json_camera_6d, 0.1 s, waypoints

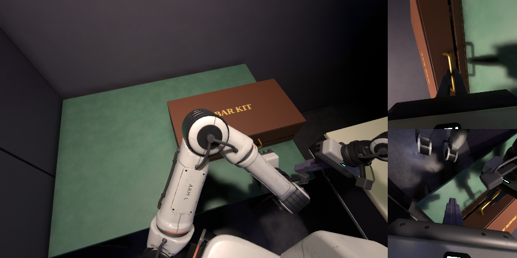R 367 138 684, -37 38 85, -83 -54 -12, 0. L 198 79 733, -21 -37 90, 16 90 41, 12. Base. Camera 1584, -1 -53 -85
{"right": {"position": [0.367, 0.138, 0.684], "rotation": [-0.412, 0.755, -0.510, -0.835, -0.537, -0.121], "gripper": 0.000}, "left": {"position": [0.198, 0.079, 0.733], "rotation": [0.965, -0.233, 0.125, 0.164, 0.898, 0.408], "gripper": 0.012}, "base": [0.000, 0.000, 0.000]}

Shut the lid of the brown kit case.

{"right": {"position": [0.367, 0.137, 0.684], "rotation": [-0.412, 0.755, -0.511, -0.835, -0.537, -0.121], "gripper": 0.000}, "left": {"position": [0.200, 0.080, 0.739], "rotation": [0.965, -0.232, 0.126, 0.164, 0.901, 0.402], "gripper": 0.000}, "base": [0.000, 0.000, 0.000]}
